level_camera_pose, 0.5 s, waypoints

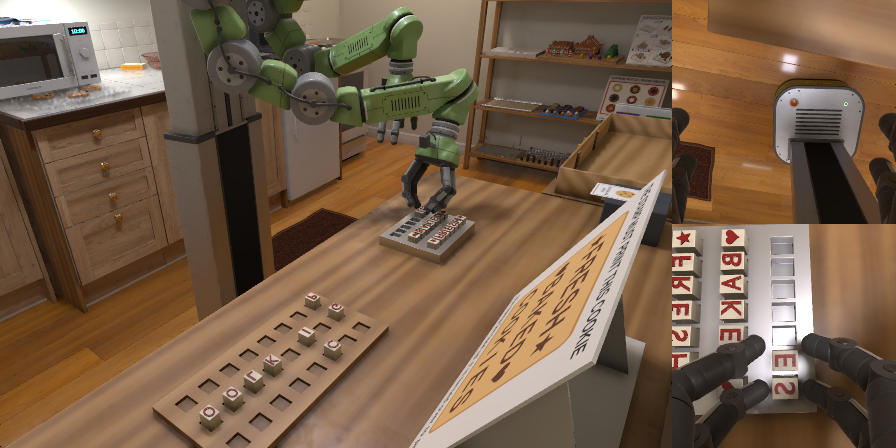R 183 438 941, -29 88 -37, -80 0 60, 24, tips 18 -20 147, 18 20 147, -18 20 146, -18 -19 147. L 158 359 1227, 0 100 0, -46 0 -89, 126, tips 18 74 147, 18 -74 147, -18 -74 147, -18 74 147. Base. Camera 486, -1 46 89, 100 2 0
R546610485471588463420500560024t500500500i500500500m500500500r500500500 L540590557500600500454500411126t500500500i500500500m500500500r500500500 B500500500

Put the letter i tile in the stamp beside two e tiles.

R545604484472588462420500560024m500501500r500498500
